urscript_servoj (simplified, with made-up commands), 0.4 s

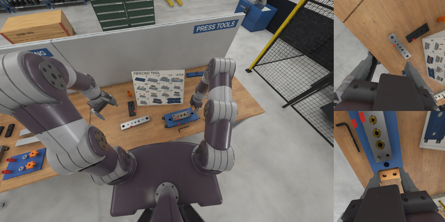R joints 11 56 2 104 -1 18 -109, 459 -264 100, 0 -1 -100, 99 17 0, 56. L joints 20 9 11 120 0 40 35, 358 296 312, 1 1 -100, 82 -58 0, 94. Torso joints 853. Base. Camera 10 -6 863, 50 -4 -86, -9 -100 0
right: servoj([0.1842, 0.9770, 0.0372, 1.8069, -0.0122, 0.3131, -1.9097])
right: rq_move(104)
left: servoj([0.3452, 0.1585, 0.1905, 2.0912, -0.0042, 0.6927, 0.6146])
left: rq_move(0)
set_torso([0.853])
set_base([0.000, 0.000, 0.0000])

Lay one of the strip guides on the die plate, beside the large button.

right: servoj([0.0931, 0.9355, 0.0709, 1.8774, -0.0163, 0.2617, -1.8520])
right: rq_move(132)
left: servoj([0.3455, 0.1580, 0.1907, 2.0918, -0.0029, 0.6918, 0.6133])
set_base([0.000, 0.000, -0.0002])
